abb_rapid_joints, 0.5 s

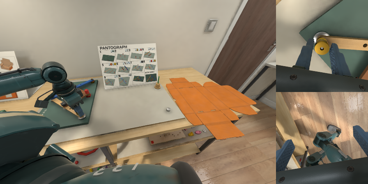R joints 81 110 -69 131 -80 97 -101, 248 -431 112, 0 0 -100, -84 -55 0, 110. L joints 79 106 -77 133 94 -90 -165, 258 411 70, 0 0 -100, 22 98 0, 31. Torso joints 304. Base. Camera 108 34 423, 72 31 -63, 40 -92 0
T_ROB_R: MoveAbsJ [81.0,109.7,-69.5,131.1,-79.6,97.0,-100.6], vmax, fine, tool0;
T_ROB_R: g_MoveTo 110.0;
T_ROB_L: MoveAbsJ [79.3,106.5,-76.8,133.5,94.4,-90.2,-165.5], vmax, fine, tool0;
T_ROB_L: g_MoveTo 30.6;
Set_torso [304.0];
Set_base [0.0,0.0,0.0];

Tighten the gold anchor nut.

T_ROB_R: MoveAbsJ [81.1,109.7,-69.4,131.1,-79.6,97.1,-100.6], vmax, fine, tool0;
T_ROB_L: MoveAbsJ [79.6,106.7,-76.7,133.5,94.7,-90.1,-130.8], vmax, fine, tool0;
Set_base [-0.1,0.2,0.0];
